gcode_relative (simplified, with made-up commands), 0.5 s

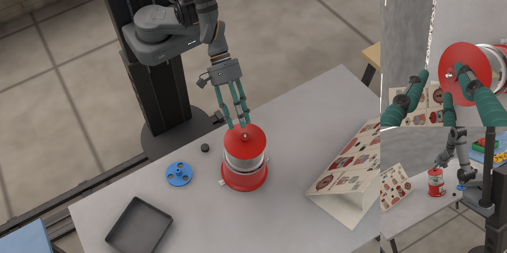R 593 52 298, 74 -13 -66, -49 -77 -40, 50. Base. Camera 1151 -307 1305, -52 18 -83, 47 87 -11

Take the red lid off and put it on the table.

G91 G1 X5.4 Y2.3 Z-0.1 A-1.3 B-1.2 C0.5 S49.8
